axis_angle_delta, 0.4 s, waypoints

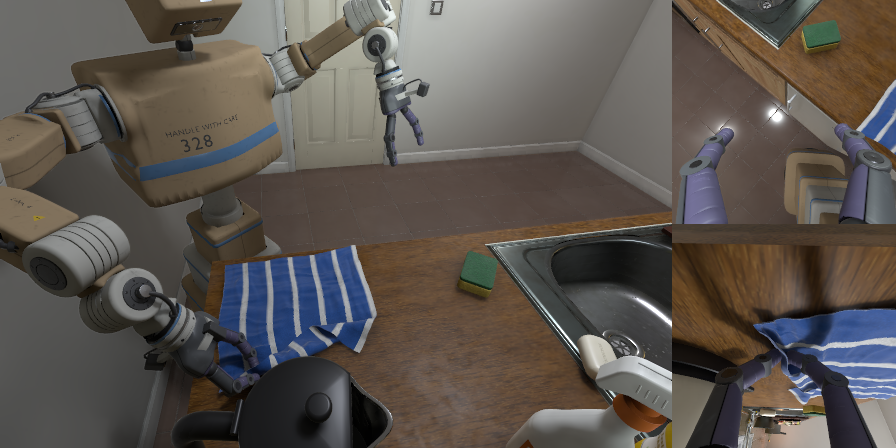R 572 -270 16, 34 41 -85, -78 62 -1, 4, tips 0 -11 147, 0 10 147. L 478 276 187, 42 5 -91, 10 -99 0, 119, tips 0 68 146, 0 -68 147. Camera 850 -376 540, -53 57 -63, 73 69 1

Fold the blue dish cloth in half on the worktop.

right position: -0.4 0.2 -0.2; rotation: -0.01 0.98 0.21 0.5; gripper: 0.0; thumb: 0.0 0.9 -0.1; index: 0.0 -0.8 -0.1
left position: 0.0 0.0 0.0; gripper: 11.8; thumb: 0.0 0.0 0.0; index: 0.0 0.0 0.0
